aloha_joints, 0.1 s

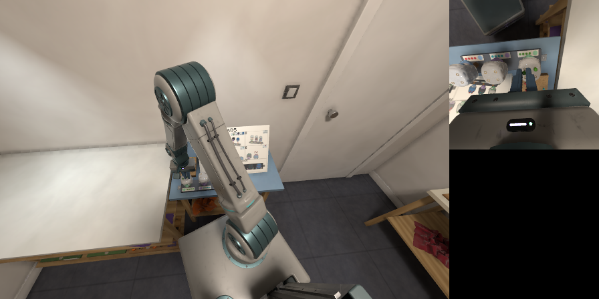R joints -15 31 1 126 -1 24 37, 445 109 137, -1 0 -100, 36 93 0, 7. Torso joints 587. Camera -7 115 816, 59 -29 -75, -44 -90 0
[-0.266, 0.534, 0.010, 2.192, -0.009, 0.421, 0.648, 0.07, 0.587]

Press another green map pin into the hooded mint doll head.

[-0.270, 0.565, 0.009, 2.190, -0.008, 0.391, 0.649, 0.00, 0.587]
